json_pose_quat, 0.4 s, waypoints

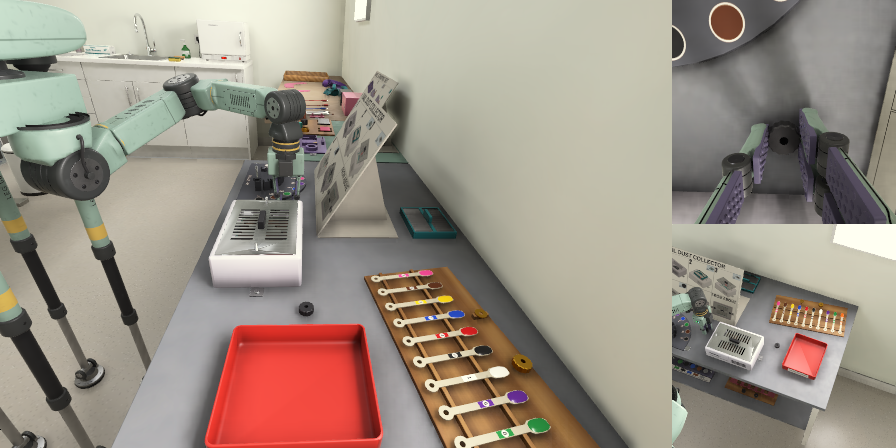R 651 151 22, -1 0 -100, 98 20 -1, 23. Base. Camera 830 -598 415, -6 86 -50, 99 10 5
{"arm": {"position": [0.651, 0.151, 0.022], "rotation": [0.001, -0.633, -0.775, 0.002], "gripper": 0.023}, "base": [0.000, 0.000, 0.000]}

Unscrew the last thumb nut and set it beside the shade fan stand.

{"arm": {"position": [0.651, 0.151, 0.021], "rotation": [0.001, -0.633, -0.774, 0.002], "gripper": 0.040}}
